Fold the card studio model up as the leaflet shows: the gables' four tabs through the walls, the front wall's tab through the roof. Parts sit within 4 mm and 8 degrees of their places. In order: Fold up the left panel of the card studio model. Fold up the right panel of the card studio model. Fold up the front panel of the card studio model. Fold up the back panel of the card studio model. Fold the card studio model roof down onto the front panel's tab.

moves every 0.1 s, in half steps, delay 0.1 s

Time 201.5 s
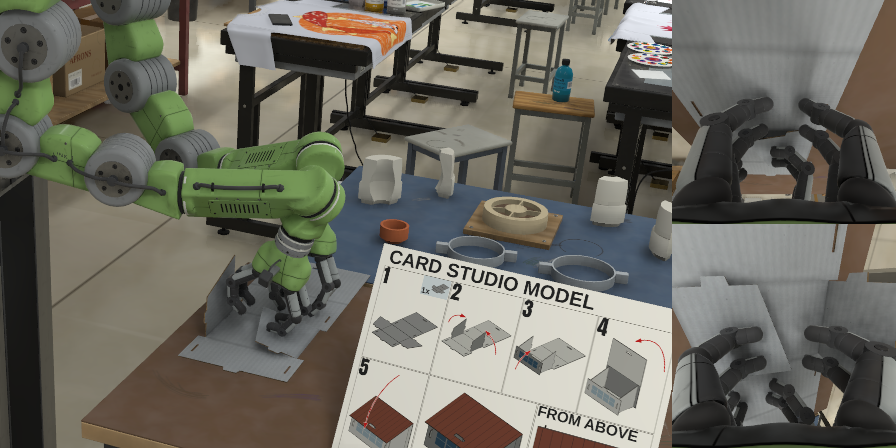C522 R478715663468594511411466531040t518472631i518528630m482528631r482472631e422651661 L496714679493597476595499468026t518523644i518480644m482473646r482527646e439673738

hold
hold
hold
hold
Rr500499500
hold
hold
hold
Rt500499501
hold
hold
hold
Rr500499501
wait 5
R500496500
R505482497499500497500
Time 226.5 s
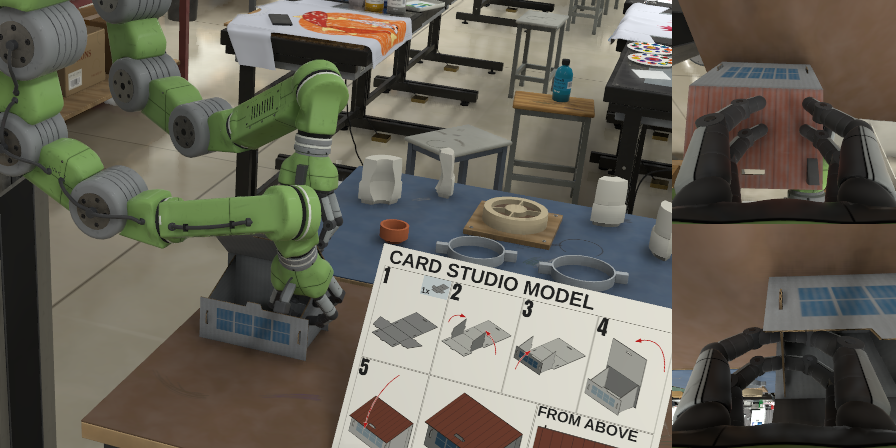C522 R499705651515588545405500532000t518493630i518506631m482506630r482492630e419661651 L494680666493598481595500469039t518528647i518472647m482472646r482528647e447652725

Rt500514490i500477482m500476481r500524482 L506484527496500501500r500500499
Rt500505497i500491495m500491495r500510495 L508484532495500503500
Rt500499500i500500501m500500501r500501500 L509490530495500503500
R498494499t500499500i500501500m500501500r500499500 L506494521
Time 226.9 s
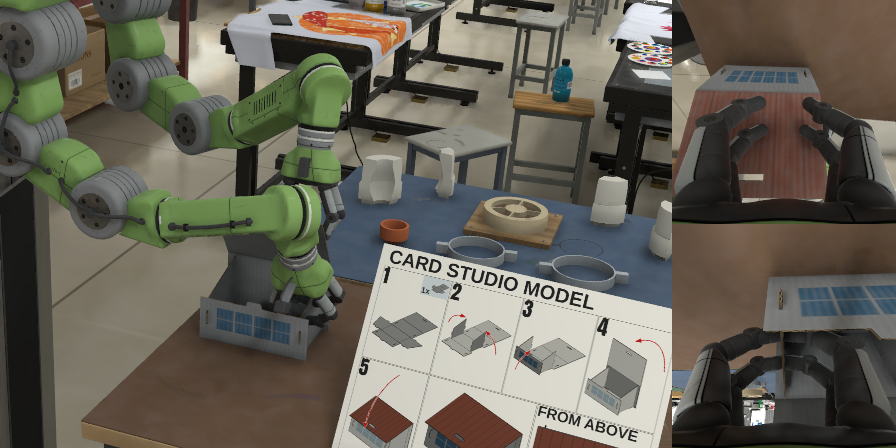C522 R499705651515588545405500532000t518493630i518505631m482506631r482493631e419661651 L495678669493597478595500469039t518528647i518472647m482473646r482527646e447652728

R497488497t500498500i500502500m500502500r500498500 Lr500501501
R494470487t500498499i500502499m500502499r500498499
R486454472t500494499i500507499m500507499r500494499
R465456446t500489500i500513499m500512499r500489499
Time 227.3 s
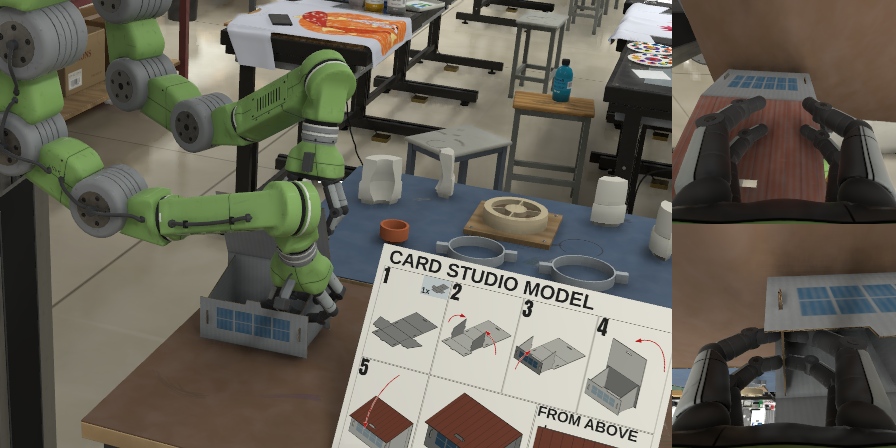C522 R499702650515588545405500532001t518490631i518507631m482508631r482491631e419660651 L496677672492597477595500469039t518528647i518472647m482473646r482528647e447651729

R445472425t500488500i500515500m500514500r500487500
R437502430i500511500
R441532451
R459554484i500502500r500498500
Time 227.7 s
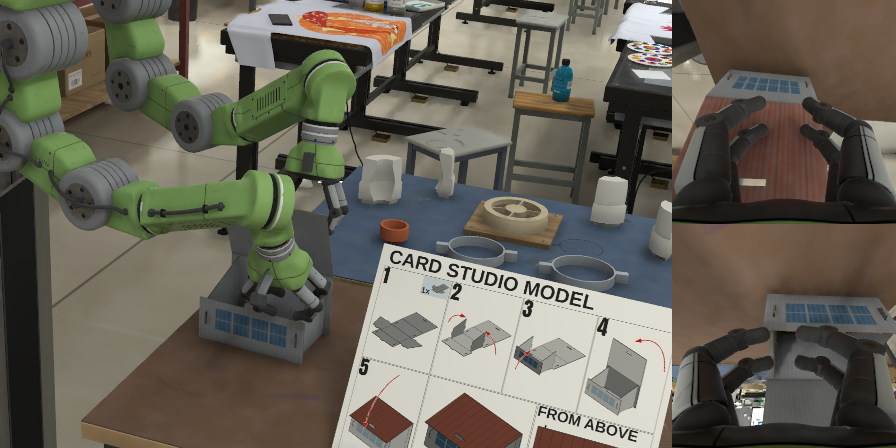C522 R490696636516588544405501532027t518478630i518521631m482521630r482479630e415656648 L496677672492597477595500469039t518528647i518472647m482473646r482528647e447651729

R479558512
R494546523
R503526524
R503510516
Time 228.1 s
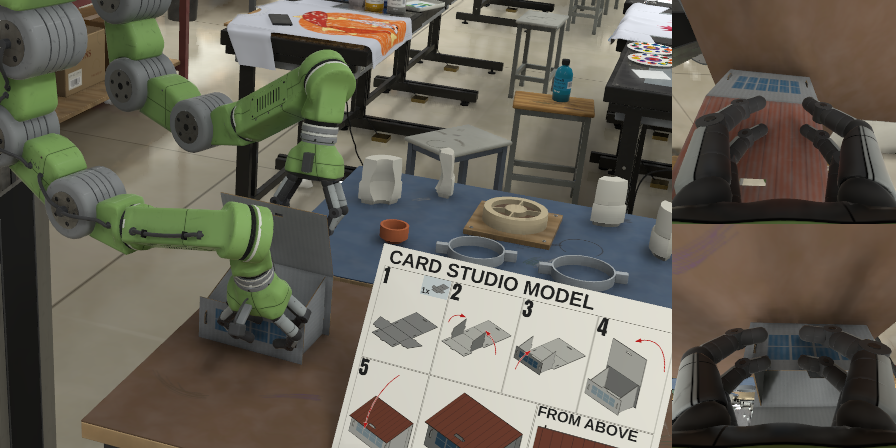C522 R484707636515588545405500532030t518477630i518523631m482523631r482477630e410661650 L496677672492597477595500469039t518528647i518472647m482473646r482528647e447651729

hold
hold
hold
L494500492503500499500
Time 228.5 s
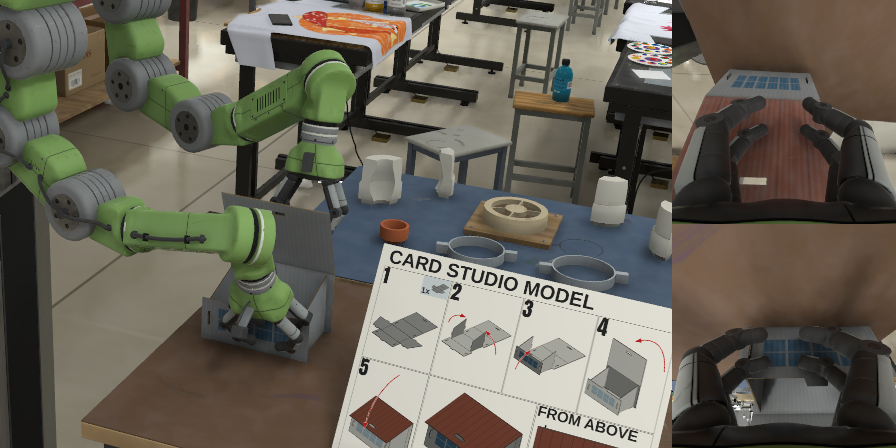C522 R485709637515588545405500532030t518477630i518523631m482523631r482477630e410662650 L496677672492597477595500469039t518528647i518472647m482473646r482528647e447651729

R499498504 L491504484
Re502502501 L490508478504500499500e496492486
L490512478505500497500e497490484
Re503502499 L490514478508500496500e495490484
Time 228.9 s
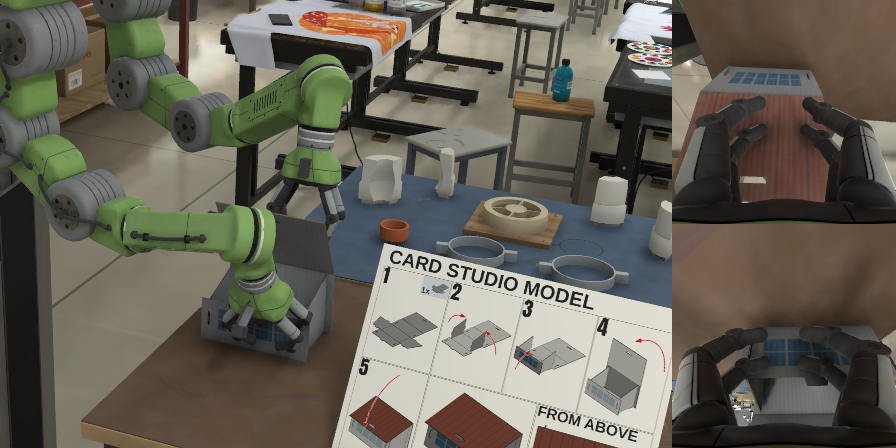C522 R485709638515588544405500532030t518477630i518523631m482523631r482477630e410662651 L495678668493598480595501469039t518528647i518472647m482472646r482528647e447650727

Re503504499 L490518480510500495500m500500501e494490481
L491520482515500494500
R498498499 L492522485517500493500
R494494485 L492522487517500493500
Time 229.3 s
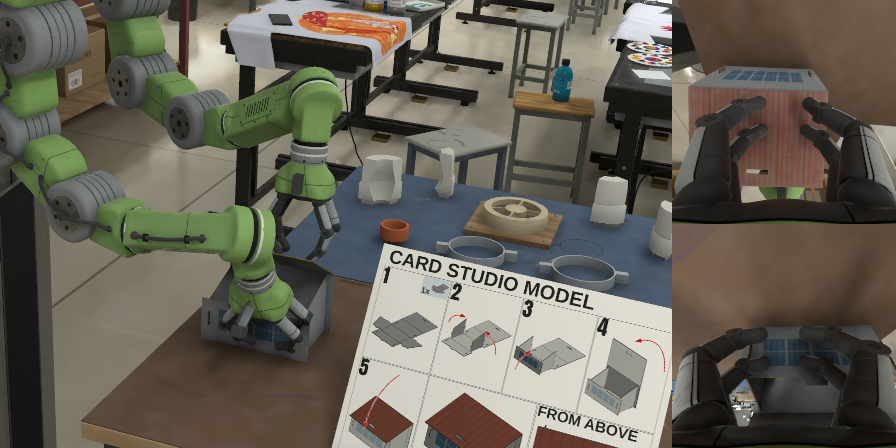C522 R485709638515588545405500532030t518477630i518523631m482523631r482477630e410663650 L493683664496599489595500469039t518528647i518472647m482472647r482528647e445648723

R489490471 L493522489517500493500
R484482459 L495524490519500494500m500499500
R483478456 L494524492521500492500
R487480468 L494518492517500493500
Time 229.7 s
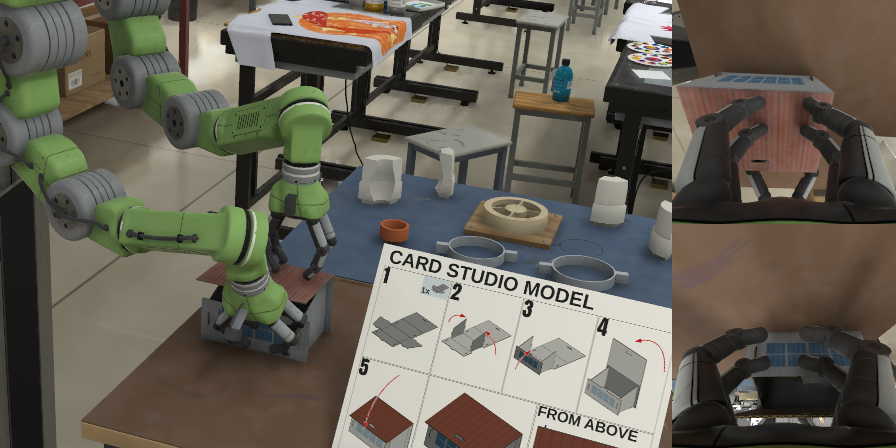C522 R482706631515588545405500532030t518477630i518523631m482523631r482477630e411661648 L493688661501600503595501469039t518528647i518472647m482472647r482528647e445646717

R492484485 L494512494513500494500
L495514496508500496500
L497518501t500501500
R499500502 L497516501
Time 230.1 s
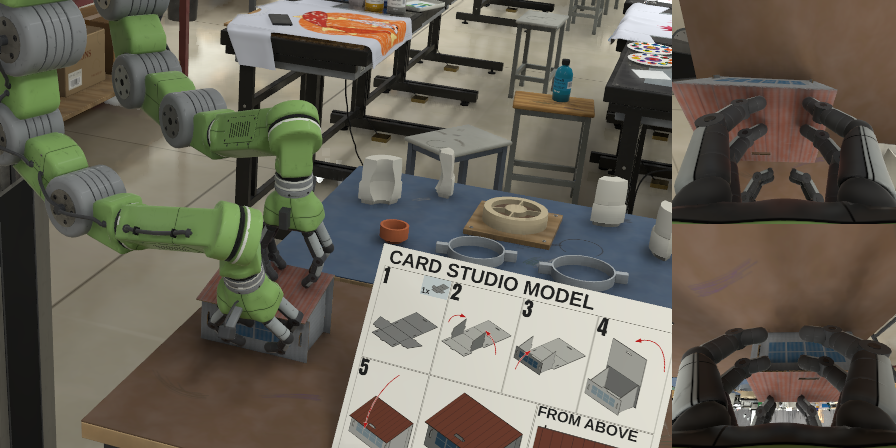C522 R481704627515588545405500532030t518477630i518523631m482523631r482477630e411659646 L492690660505599512595499469039t519527646i518472646m482472647r482528647e444644713

hold
hold
hold
Lt499502501i500499502
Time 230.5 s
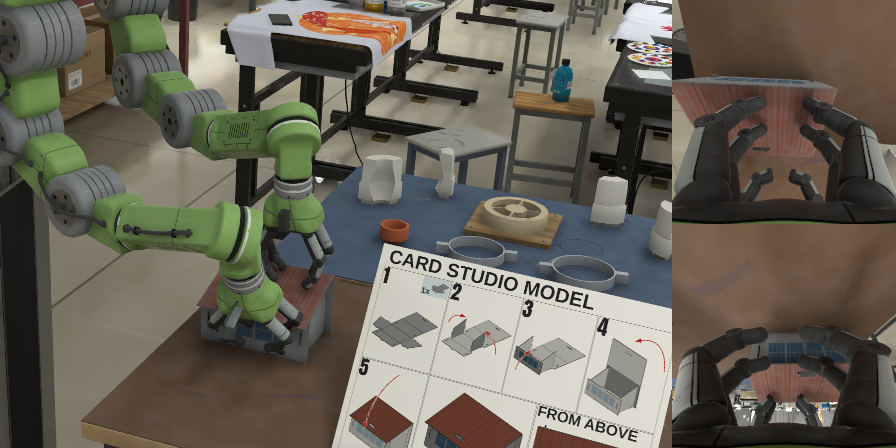C522 R481704627515588545405500532030t518477630i518523631m482523631r482477630e411659646 L492690659505599513595499469038t519527646i518472646m482472647r482528647e444644712

hold
R501498503
hold
R501498503 Li500498502
hold
Lt500502501
Li500497502
R498488499497500501500t500495500i500505500m500505500r500495500 L497504503
R496466492495500503500t500490503i500511503m500511503r500489503 L496490499
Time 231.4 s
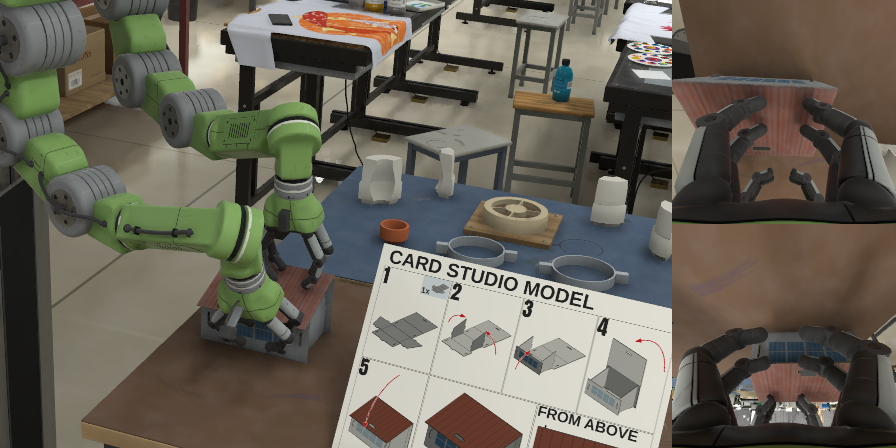C522 R481704627515588544405500532030t518477630i518523631m482523631r482477630e412659646 L492690659505599513595499469038t518528647i518473646m482472647r482528647e444644712

R496450488495500503500t500489504i500512505m500512505r500488505 L498468506495502503500t500508501i500491502m500495500r500505500
R494444487493500502500 L506444525489500503500t500508500i500490500m500493500r500507500
R491442489493498502500m500504502 L509434543486500504500t500506499i500494499r500507500
R491442491493498502500 L511434548485500506500t500502499m500496500
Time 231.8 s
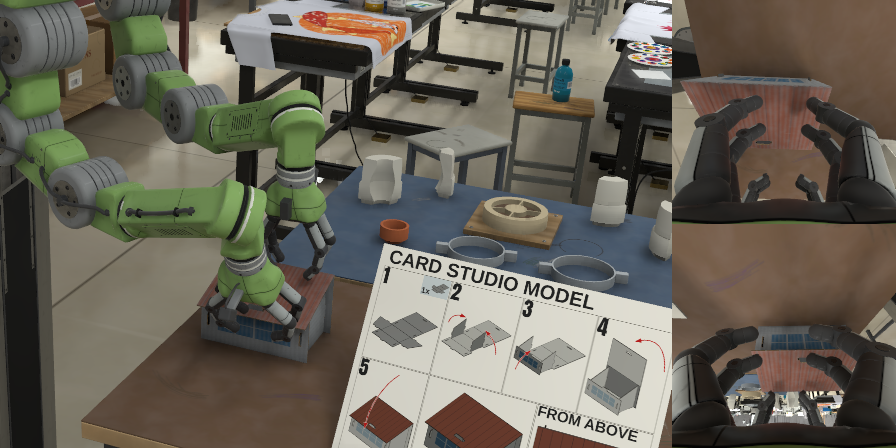C522 R481695624514590541405500532052t518466634i518534635m482534635r482466635e412654646 L493684661503599509595500469051t518534648i518466648m482469647r482531647e444642714

R493444489493500502500 L513434549487500506500i500500499
R494446485492500504500 L514436547487500506500
R496458488t500499501 L511450535491500503500
L504474518495500503500
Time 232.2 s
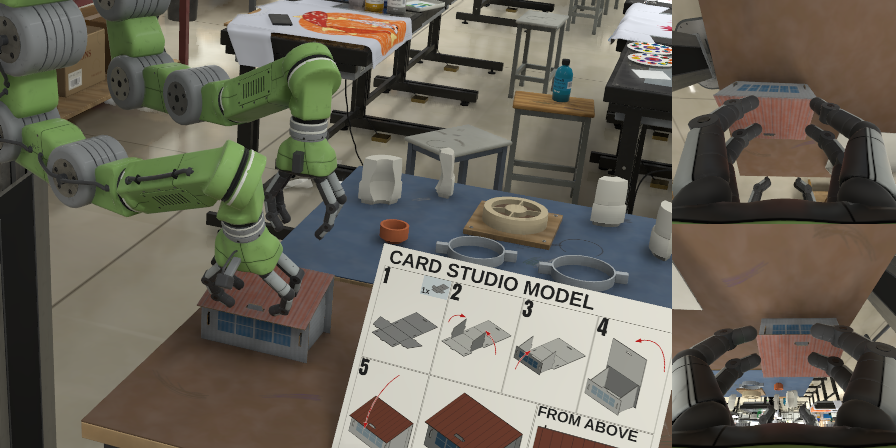C522 R479683621512592536405500532054t518465634i518535636m482535635r482464635e413645645 L495671670500600499595500469056t518536647i518464647m482465647r482535647e445636722

hold
hold
hold
hold
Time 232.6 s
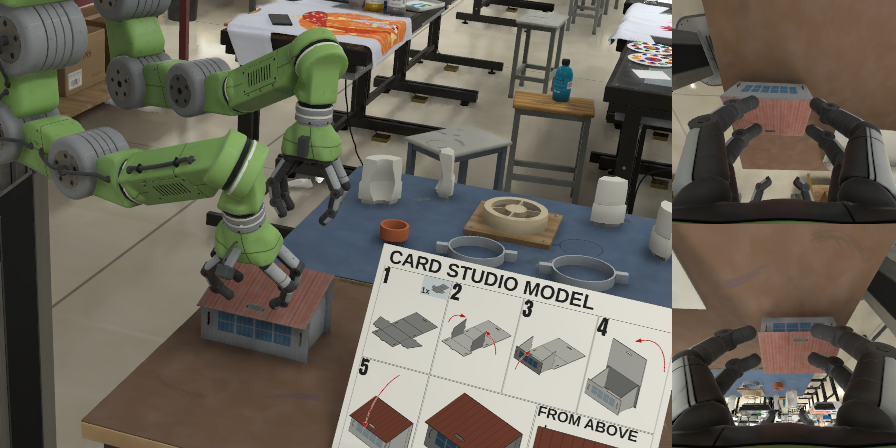C522 R479681620512593536405500532055t518464635i518535636m482535635r482464635e413642645 L496667672499600497595500468056t518536647i518464647m482465647r482535647e445634724

hold
hold
L499498502
hold
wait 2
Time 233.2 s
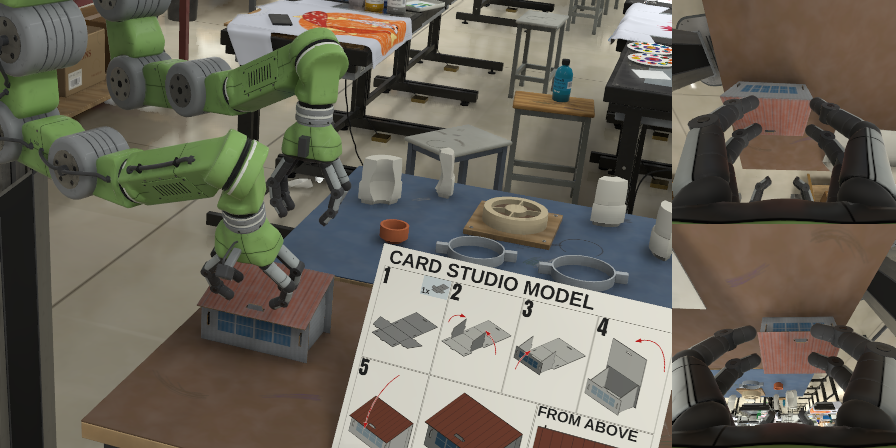C522 R479681620512593536405500531055t518464635i518535636m482535635r482464635e413642645 L496667672499600497595500469056t518536647i518464647m482465647r482535647e445633724

hold
hold
hold
hold
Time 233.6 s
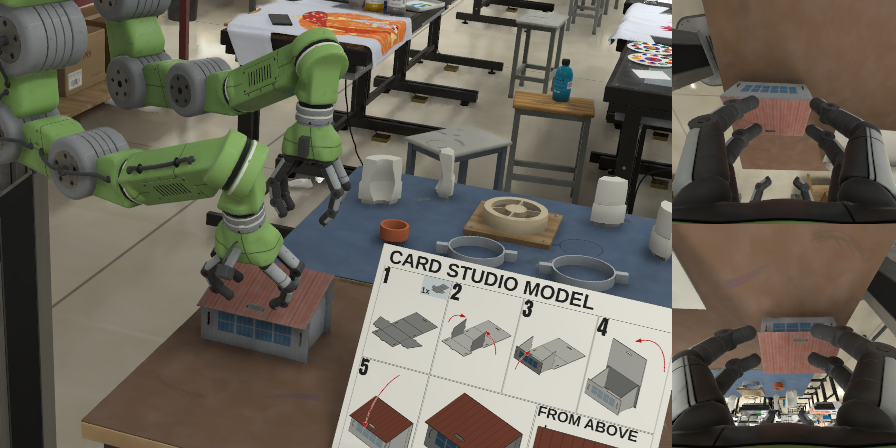C522 R479681620512593536405500531055t518464635i518535636m482535635r482464635e413642645 L496667672499600497595500469056t518536647i518464647m482465647r482535647e445633724

hold
hold
hold
hold
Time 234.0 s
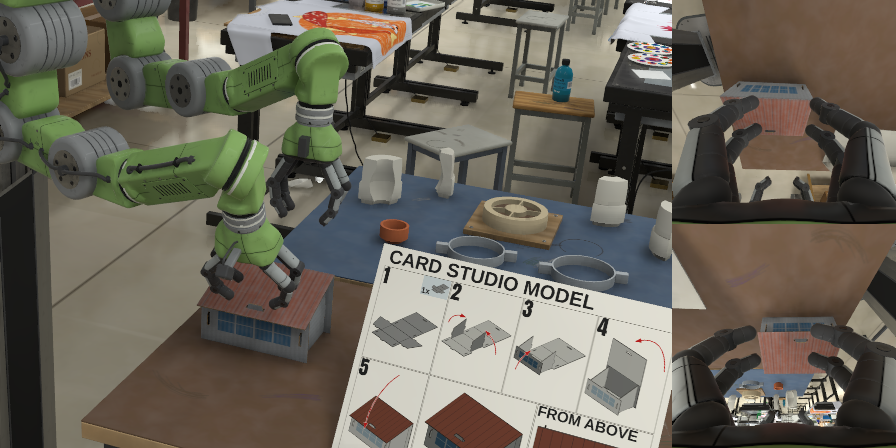C522 R479681620512593536405500531055t518464635i518535636m482535635r482464635e413642645 L496667672499600497595500469056t518536647i518464647m482465647r482535647e445633724

done
